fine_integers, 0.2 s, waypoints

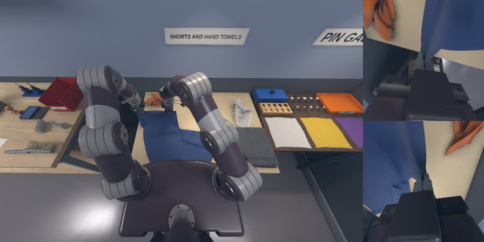R 505 75 955, 19 0 -98, 98 0 19, 6. L 508 271 955, 19 0 -98, -98 0 -19, 7. Base. Head 0 58. Camera 12 2 1623, 53 0 -85, 0 -100 0
50519,7499,95508,21191,21224,2021,634,50779,27144,95491,-21216,21209,-1975,658,0,0,0,-17,10131

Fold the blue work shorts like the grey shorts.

48024,7505,96312,21180,21231,2005,706,48273,27146,96372,-21179,21170,-2065,724,-8,1,0,-20,10130
